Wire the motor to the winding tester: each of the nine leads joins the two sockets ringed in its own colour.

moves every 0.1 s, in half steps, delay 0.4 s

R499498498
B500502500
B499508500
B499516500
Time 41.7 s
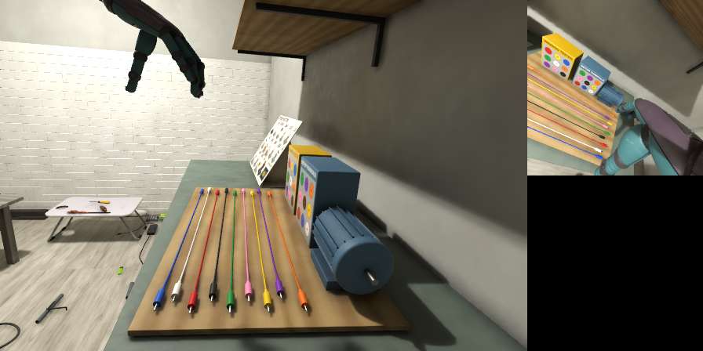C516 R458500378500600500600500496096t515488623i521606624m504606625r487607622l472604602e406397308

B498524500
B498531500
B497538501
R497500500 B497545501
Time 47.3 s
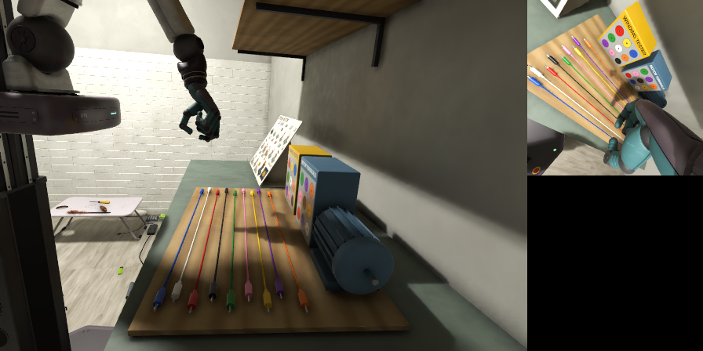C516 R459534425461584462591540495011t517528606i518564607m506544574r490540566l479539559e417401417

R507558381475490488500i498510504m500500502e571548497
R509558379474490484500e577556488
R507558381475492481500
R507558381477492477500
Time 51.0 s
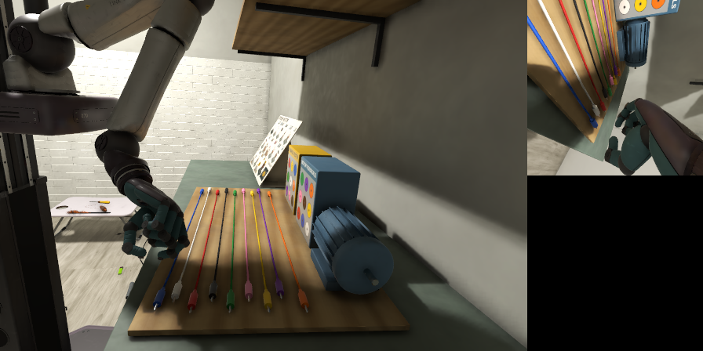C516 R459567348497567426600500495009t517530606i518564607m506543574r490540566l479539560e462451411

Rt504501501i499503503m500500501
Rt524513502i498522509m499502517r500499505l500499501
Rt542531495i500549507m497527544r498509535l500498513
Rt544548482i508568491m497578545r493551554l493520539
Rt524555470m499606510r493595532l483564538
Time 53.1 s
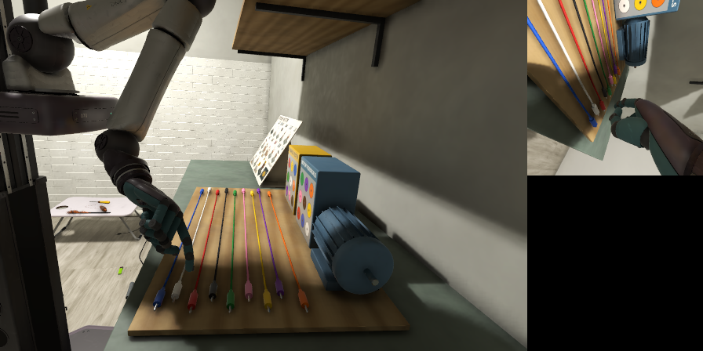C516 R459567348496567426600500495000t533579595i529610621m505541564r490537560l478537556e462451411

R471484472488514514500e492486491
R464482469485518517500e492480491
R456480468485520520500e490478485
R448478468486524525500e487474485
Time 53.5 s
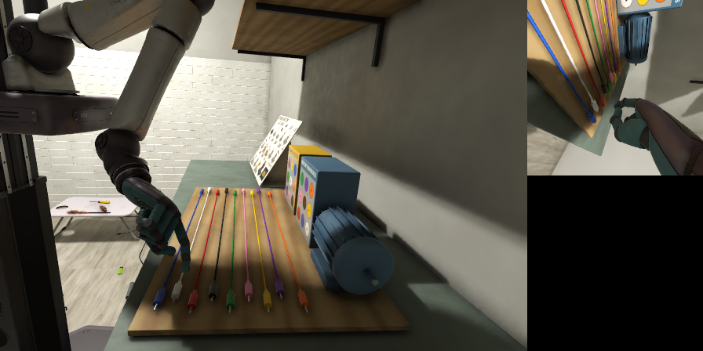C516 R456565345490563423599504491000t533578594i529610621m505541564r490538559l478537554e462450410

R441478471488526528500e484470484
R432478476491530533500e481468484
R426480485497532534500e480464482
R424482497502532535500e477462482
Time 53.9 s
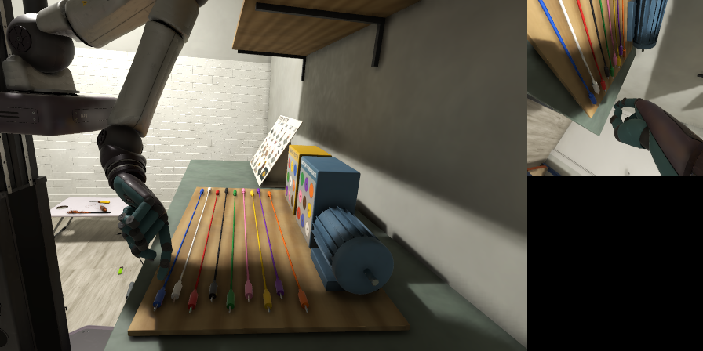C516 R448561339472553420596515477000t533578594i529610621m505541564r490538559l478537554e460446408

R424488507511532536500e475460481
R427492521520532535500e472458481
R434496534527530532500e470456482
R444500549534526528500e467456481
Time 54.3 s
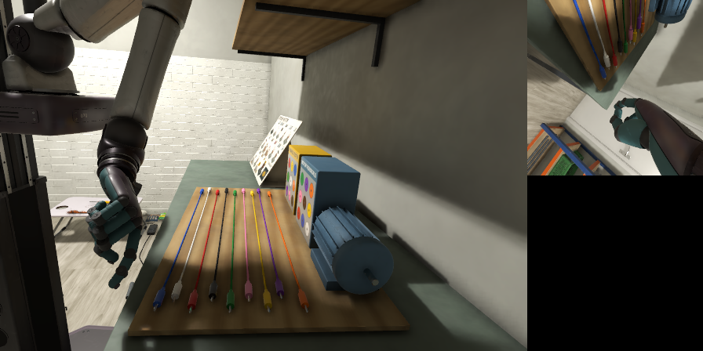C516 R434558337447543427585534459000t533578594i529610621m505541564r490538559l478537554e457440404

R458504559541522520500e465456481
R475508566546518514500e461454483
R494508572549514505500e459454483
R514508573551508496500e457456484
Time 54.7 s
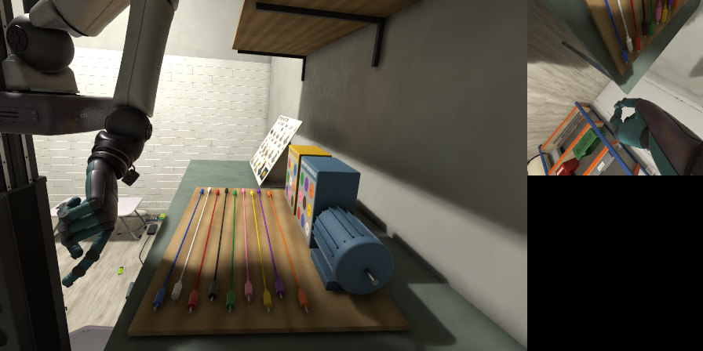C516 R422557344428542445568556454000t533578594i529610621m505541564r490538559l478537554e451433401

R533504572551502486500e455454485
R553500566547498477500e455456485
R568492555542494469500e453458484
R581484543533490463500e452460487
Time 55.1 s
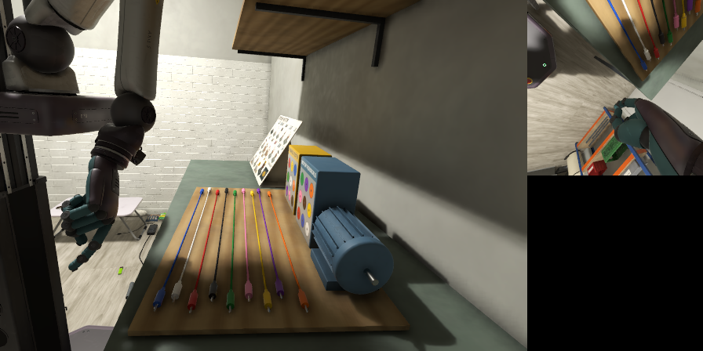C516 R421559356423552463563569465000t533578594i529610621m505541564r490538559l478537554e444425398

R589476530525488458500e452462490
R595468517517486454500e453464492
R596460501508486453500
R593450486498486452500e455468495
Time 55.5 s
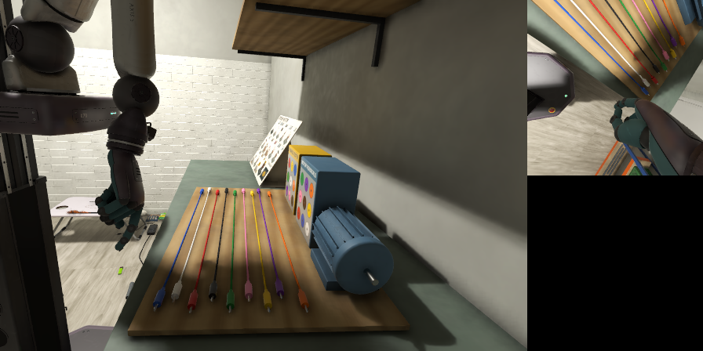C516 R432559367434572477575564486000t533578594i529610621m505541564r490538559l478537554e436417396

R586444477491490455500e456472499
R576438466486492459500e458474503
R566436459481494462500e460476501
R556436454477496467500e464478501
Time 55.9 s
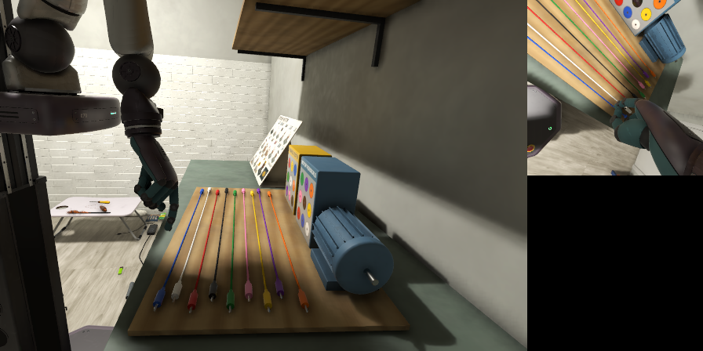C516 R453552368462590476592538497000t533578594i529610621m505541564r490538559l478537554e428411395

R545436452473498472500e468482503
R536438453474500477500e472484505
R526442453475502481500e473486504
R516448457478504486500e476488504
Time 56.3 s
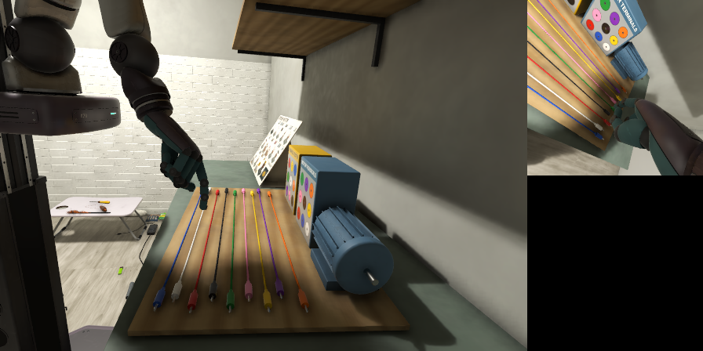C516 R465542361482592466598518498000t533578594i529610621m505541564r490538559l478537554e421406395

R511456463480504489500e481490504
R505464469484504491500e483492504
R503472476485502493500e488494504
R500480483489502495500e492496503
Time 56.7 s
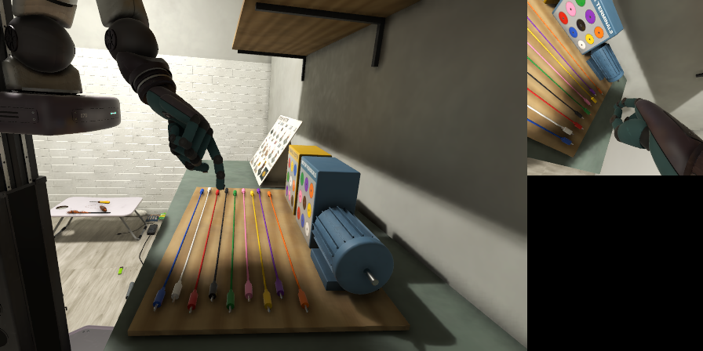C516 R471532352493588453600506495000t533578594i529610621m505541564r490538559l478537554e416403396

R500486490
hold
hold
hold
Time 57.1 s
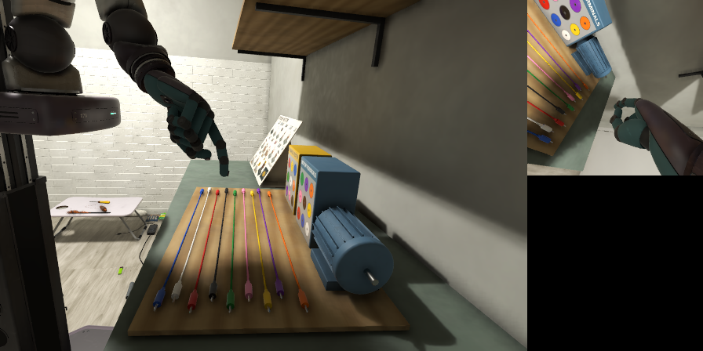C516 R472526347496583445600500493000t533578594i529610621m505541564r490538559l478537554e413402397

Rt500499501
Rt500490512i497499501m500500501
Rt496466527i492498502m500501504r500501501l501500501
Rt489432530i489497502m501500506r500501503
Rt486426519i490496502m501502508r500502506l501501503
Rt486440504
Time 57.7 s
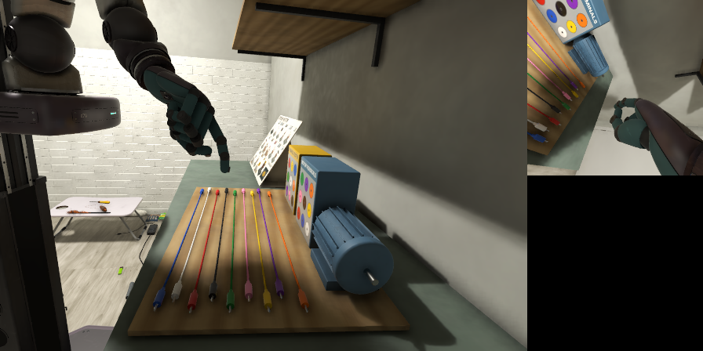C516 R472525347496583444600500492000t533578595i529610621m505541564r490538559l478537554e413402397

Rt491467496i497498500m500502504l501500502
Rm500502503l500500501
Rr500501501l500500501
R497500500t499505501i499496501l500501502
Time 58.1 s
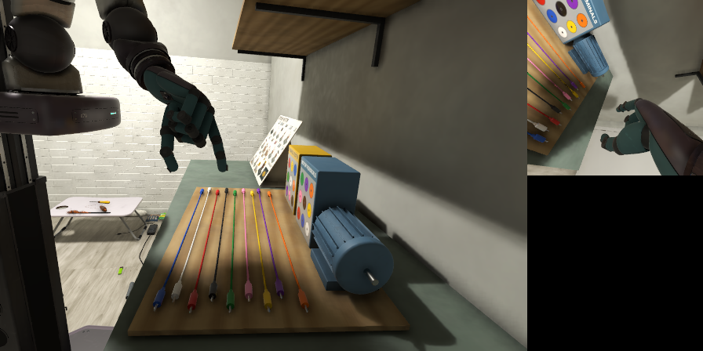C516 R472525347496583444600500492050t522509627i517607623m506541571r490539563l479538556e413402397

R493508500t500511501i500489500
R491516501t500513501i500490500
R490530502t500511498i500493498
R490538502t500510493i500491488
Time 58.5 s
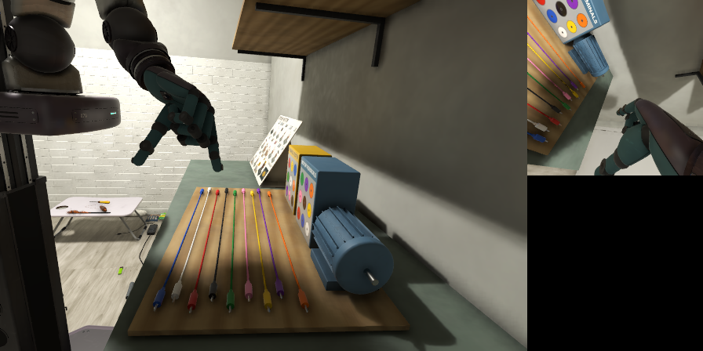C516 R472525347496583444600500492069t515489623i515600625m506544575r490540565l478538559e413402397

R488544504497500500500t500512485i500488482
R490546502494500499500t501511484i501490484
R491546504493500500500t501512488i501491492
R491548504493500500500t501512495i501490499
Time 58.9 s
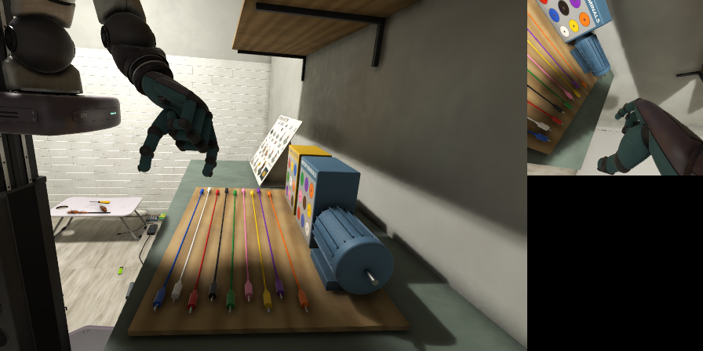C516 R471530347496583444600500492046t515505622i515587623m506544575r490541566l478539560e416404394

R491546504491498501500t501510498i502488500
R491546504491498501500i500498499m500500499
R492546503491498501500t501510497i502491495m500500497r500500498l501501498e546544478
R492548503490500500500t500502500i500497500m500499500r500499500l501500500
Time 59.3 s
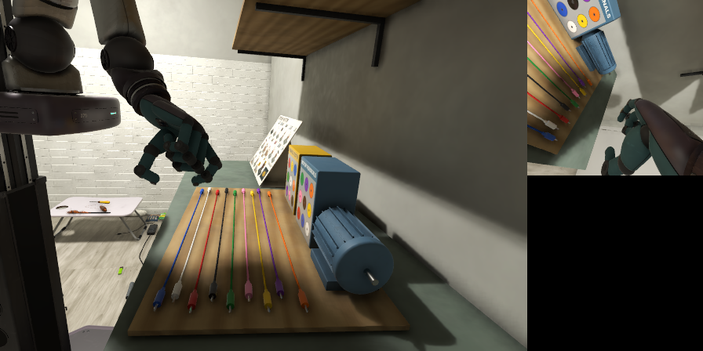C516 R470537347496581442600500492027t516518607i516575608m506544575r490541566l478539560e424410390

R492548503490498500500t500502499i501493498m500499500r500499500
R493548505490498500500t501511496i503484494m500500498r500500498l500500499
R493546505490498500500t500501501i500500501m500500501r500500501l500500501
R493546505490500500500t501509497i500494498m500500499r500501499l500501499
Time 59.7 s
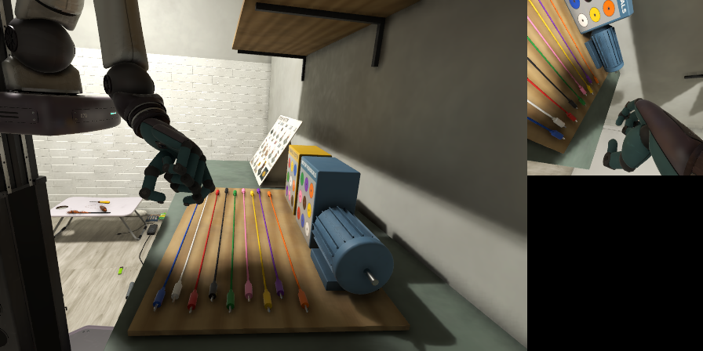C516 R469547348496577437600500493009t517530605i518563605m506544573r490540565l479539559e432417387

R495546503491500501500t500494503i498510505m500500502r500500502l500500501
R495548503491498501500i498506503
R495548503491498501500i499507503
R495548503490498500500
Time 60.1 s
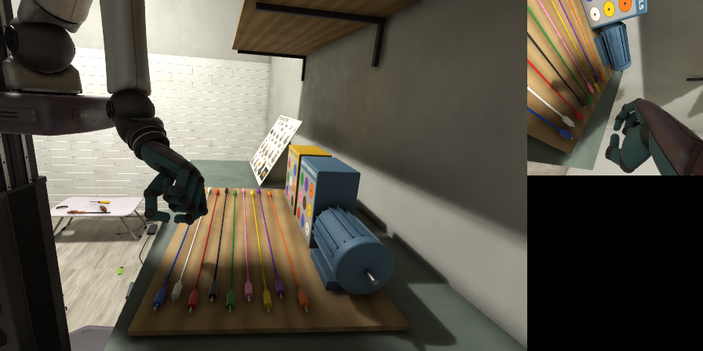C516 R468554348496574433600500494000t518534604i520556605m506543573r490540565l479539559e441427385

R497546502e533562492
R500546503493500500500e528560491
R501546502e523556491
R501546502
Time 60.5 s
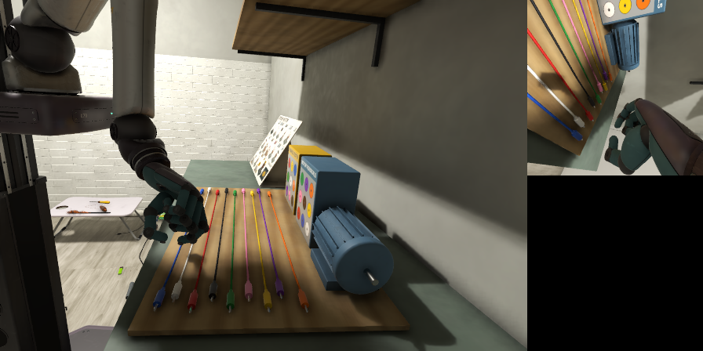C516 R467563349496570429600500495008t518530606i518563608m506543574r490540566l478539559e449438384

R502536503
R501526502
R501512502
hold
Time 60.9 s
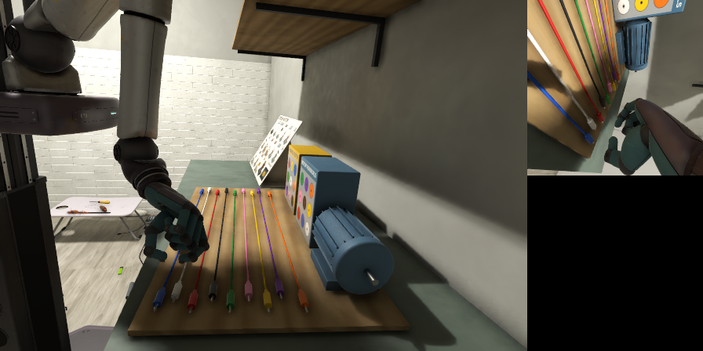C516 R467571349496567426600500495009t518530606i518564608m506543574r490540566l478539559e453448383

hold
hold
hold
hold
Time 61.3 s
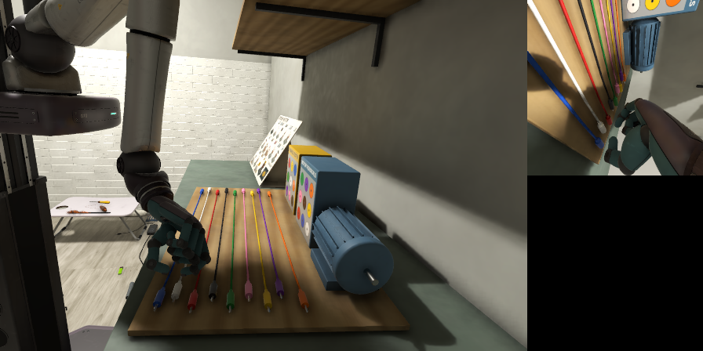C516 R468575349496567426600500495009t518530606i518564608m506543574r490540566l478539559e455451382

hold
R501520502
R504538502497502500500
R504544502
R501532502
R498520501
R497512500
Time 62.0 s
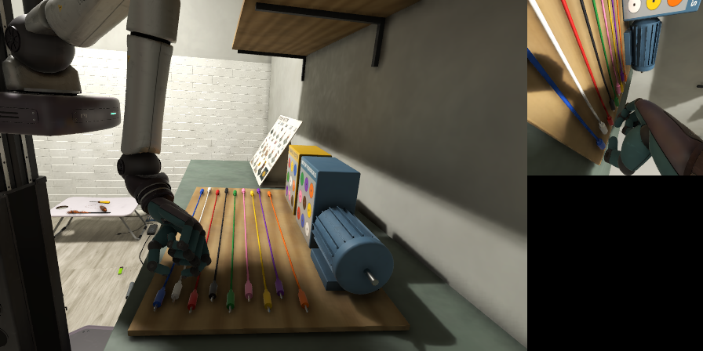C516 R468578349496567426600500495009t518530606i518564608m506543574r490540566l478539559e456454382

hold
hold
hold
hold
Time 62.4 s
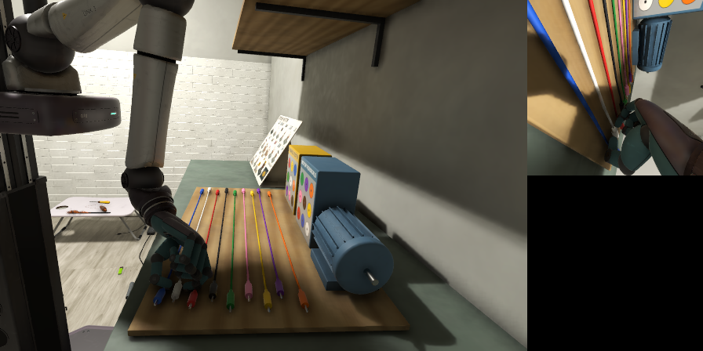C516 R469583350496566425600500494009t517530606i518564608m506543574r490540566l478539559e458460383

hold
Rt501500501
hold
Ri499501500
R497500500
R499494498
R498494497
R498494494
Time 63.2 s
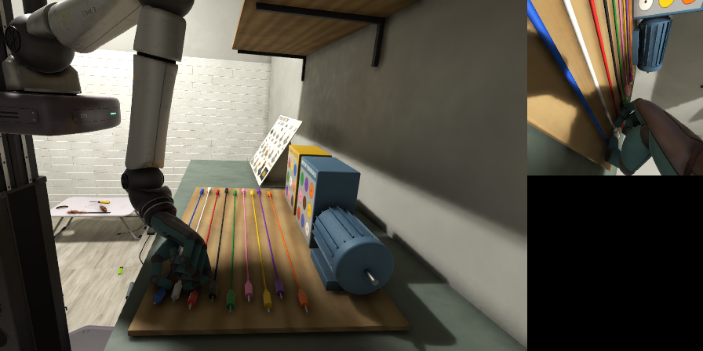C516 R469583350496566425600500494009t517530606i518564608m506543574r490540566l478539559e458460383

R498502494t501500500
R499506496
R499508498
Ri500499500
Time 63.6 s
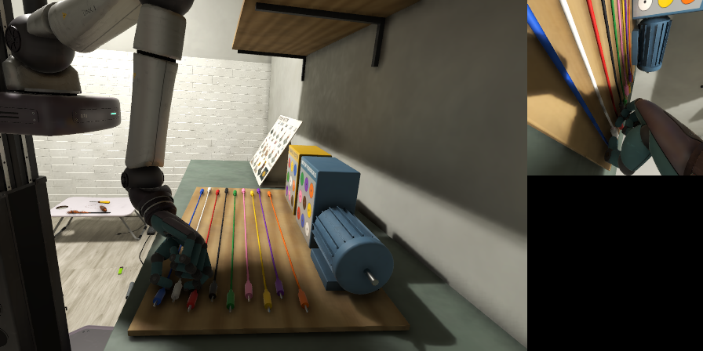C516 R469582349496566425600500494009t518530607i518565608m506543574r490540566l478539559e457459383

hold
hold
hold
hold
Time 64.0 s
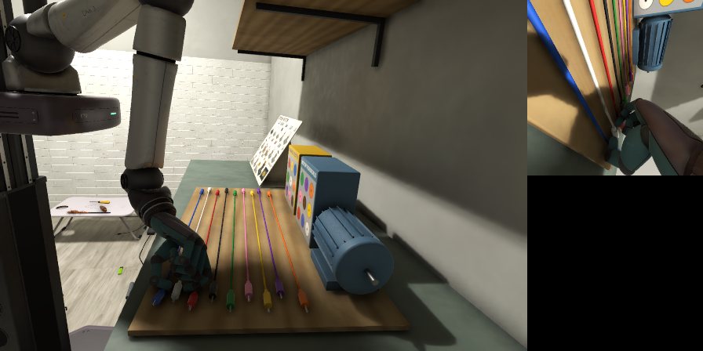C516 R469583349496566425600500494009t517530606i518564608m506543574r490540566l478539559e457460382

hold
hold
Rt502500501
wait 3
Rt502500502
Rt501505501i501495500
hold
Ri501495500
R497504500t501503500i501495500
Ri501495500
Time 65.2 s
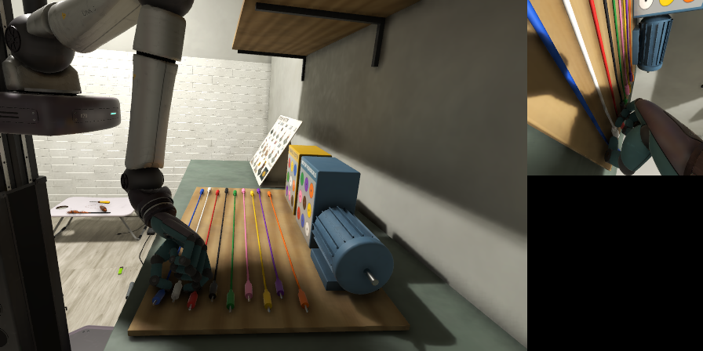C516 R469583349495566425600500494009t517530606i518564608m506543574r490540566l478539559e457459382

Ri501495500
Rt500497499i500494499
Rt500499499i500497499
Rt502513493i503487492m500500498r500500498l500500499
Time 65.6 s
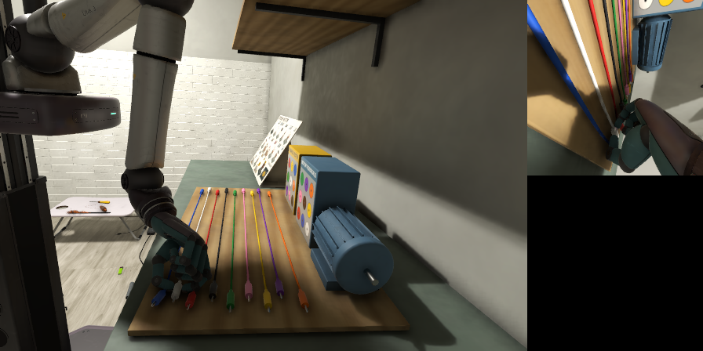C516 R469583349496566425600500494003t517534607i518560608m506543574r490540566l478539559e457459382

Rt504525485i505479484m500500497r500500497l501500497
Rt505528480i505474478m500500497
Rt505527480m500500497r500500497
Ri505473478m500500497r500500497l501501497
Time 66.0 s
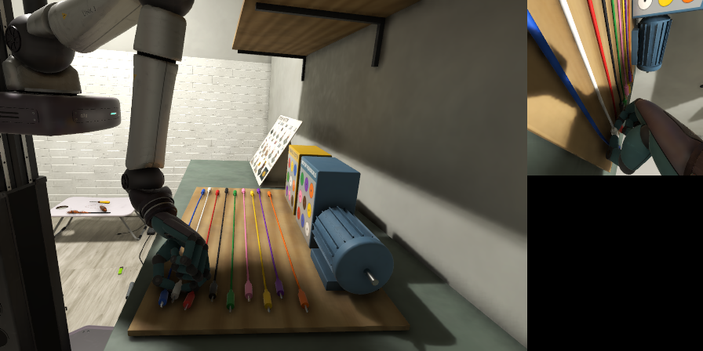C516 R469582349496566425600499494001t517534606i520557608m506543574r490540566l478539559e457459382

R496504501501500502500t506528478m500500497
R497502500i506472477m500500497r500500497
R496498498i507471476m500500497r500500497l500500498
R498486501
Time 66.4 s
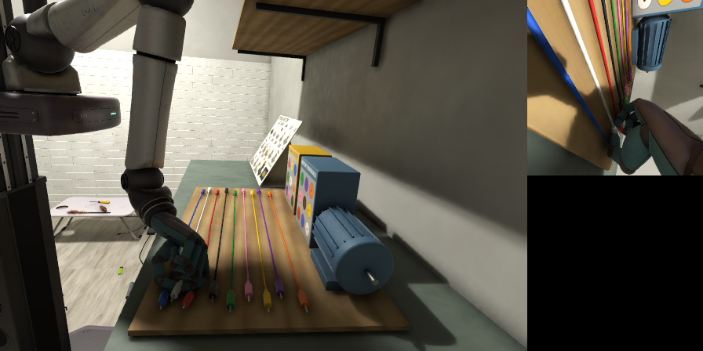C516 R469583349496566425600499494000t516536606i519558608m506544570r490540562l479539556e457460382

R502462510t507528477m500500497r500501497l500500498e491460508
R512442528499494498500t507526479i507472477m500500497l500501498e489442515
R531440554500472497500t506523483i506475481r500501498
R549452571499452496500t505519487i504478485m500500497r500501498l500501498
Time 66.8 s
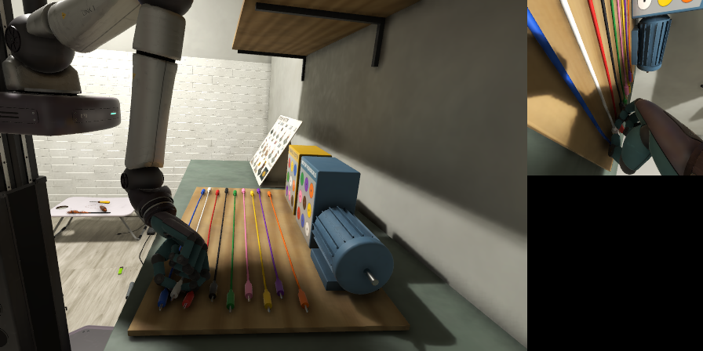C516 R469582349496567426600500494000t515537606i519559609m506544566r490540559l479540553e457458382

R557470575501438494500t505515491i504482489m500501498
R556484570501434494500t505517490i504481488r499501499l500501499
R552492564504432495500t505520487i504479485m500502500r499502500
R549496556504432495500t505523483i506476482e494502485
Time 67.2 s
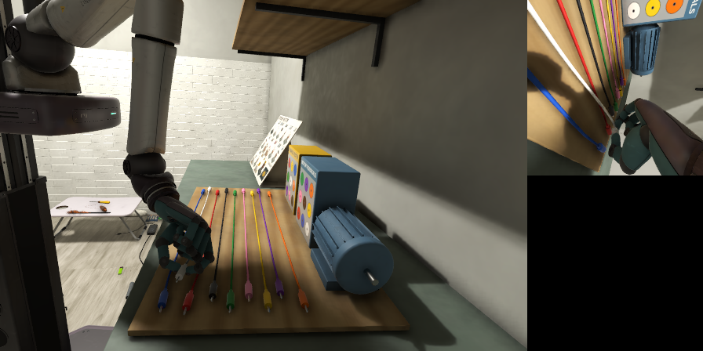C516 R473573355503567426600499503000t515537606i518558609m506544563r491541557l479541551e455449386

R547500553507434495500t505526480i506474479m500500501e494504485
R547502550507434495500t506528478i507473477l500500501e495506482
R548504552507432495500t507530476i507471475
R549504549505432497500i507471474
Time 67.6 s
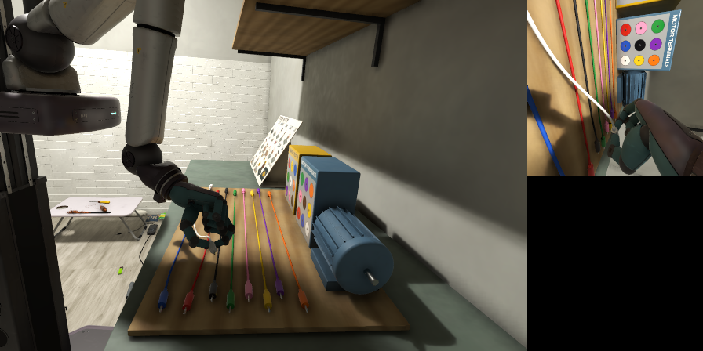C516 R486570369537567436588495547000t516536607i519557609m506545562r490543556l478542550e455448387

R550506548505432497500
R553506548506432498500t507529476
R558508552506432498500
R567510554507434500500
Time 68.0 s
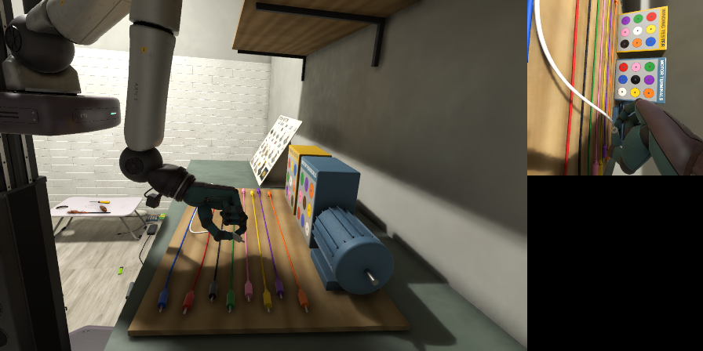C516 R494571378559567455566492575000t515537607i518558609m506545562r490543556l478542551e455449385

R582514555507438500500
R588516553506446501500
R578514538503464500500t506527478i506472476
R555510523t505523483i505475481m500501499r500501498l500501499
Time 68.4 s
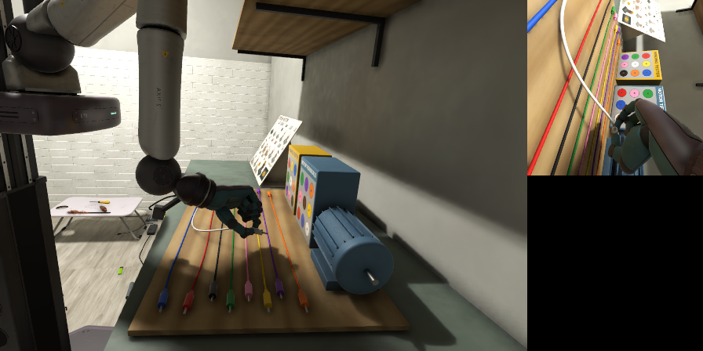C516 R505572388572567485530489595000t515537607i519558609m506545562r490543556l478542551e457453386

R528504509t505520486i505478484m500501498l500501498
Rt504516490i503482488
Rt503515491i503483489l501500500
Rm500500501r500500501l501499501
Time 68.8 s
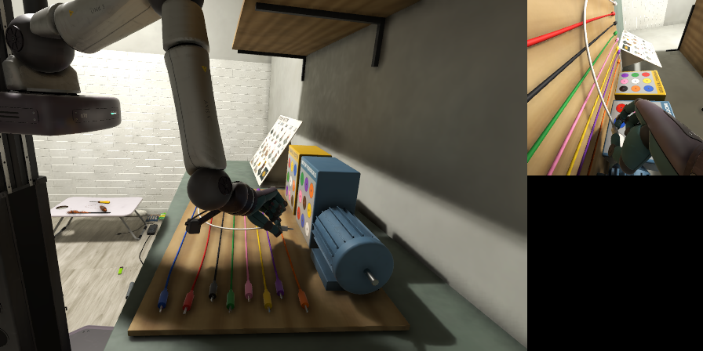C516 R521575398573568509501486599000t515537607i519558609m506545562r490543556l478542551e461461390

hold
hold
hold
R506498501500494500500
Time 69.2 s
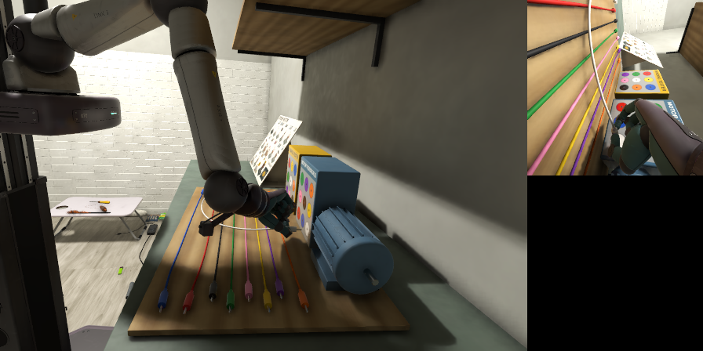C516 R522576398573568509501486599001t516536607i519557609m506546561r490544555l478542550e461462390

R513498501500488500500
R516498501500488500500
R510500500
R508498501
R507498500
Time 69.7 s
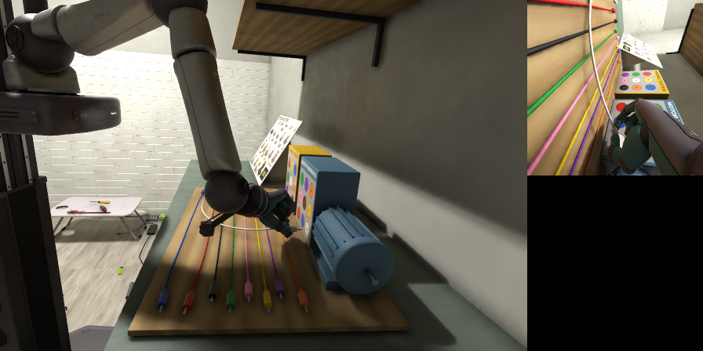C516 R523576398573568511498486599001t516536607i519557609m506546562r490544555l478542550e461463390

R510498500
R510500500
hold
R504498499t504519488i504481487m500499501l500500501
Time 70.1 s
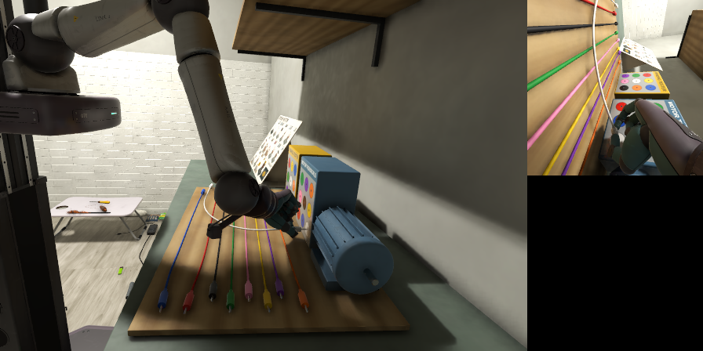C516 R526576399572568514495486599001t516536607i519557609m506546562r490544555l478542550e462464391

Rt504521485i504479484
Rt505524483i505476482
Rt506526480i506474479
Rt506528478i506472476
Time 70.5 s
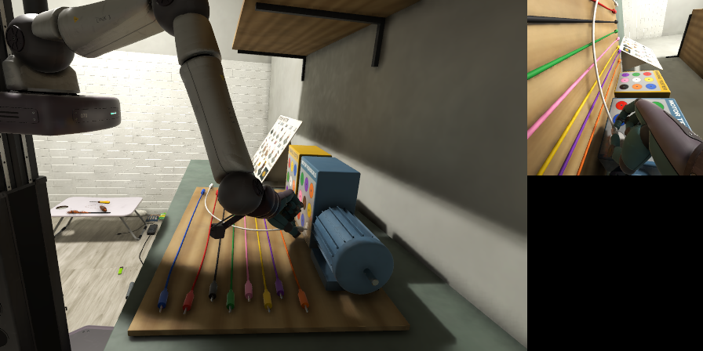C516 R527576399572568514495486599001t516536607i519557609m506546562r490544555l478542550e462465391

R507498500t506526480i506474478
R512498499t505524482i505475480
R517498500t505523484i505476482
R517498500t505522484i505477482
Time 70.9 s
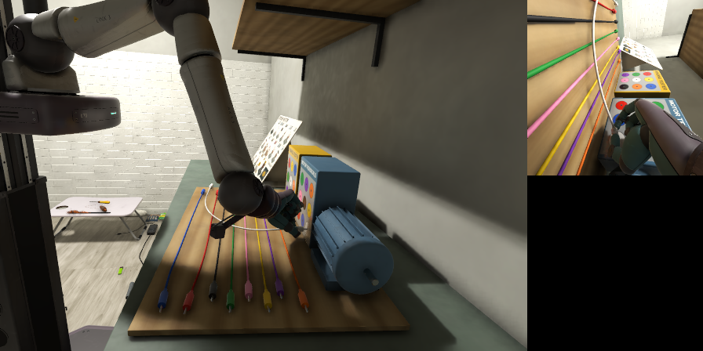C516 R527576399572568514495486599000t516536607i519558609m506545563r490544556l478542551e462465391

R520498501t504522485i504478483
R520498501t503521486
R514498500i505478484
hold
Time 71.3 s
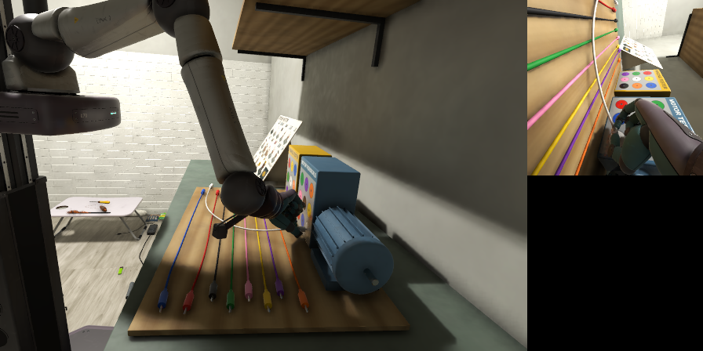C516 R529576399572568514495486599000t517536606i519558609m506545563r490544556l478542551e462466391

hold
hold
Rt503520487
Rt503519488i505479485
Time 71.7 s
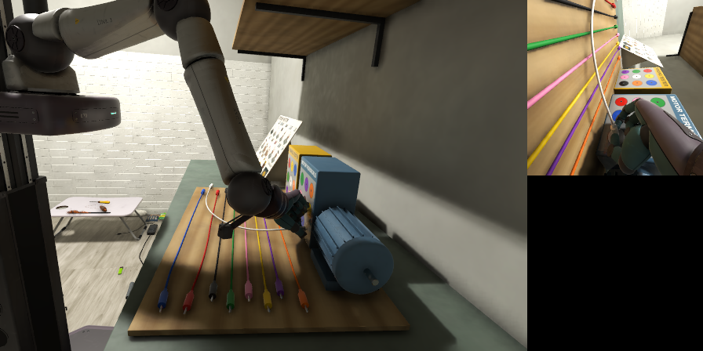C516 R530576399572568514495486599000t517536606i518558610m506545563r490544556l478542551e462467392

Rt501510495i502489494
R502498499t500499500i500500501
R499498498t500498500i500502500
Rt500495501i500505500
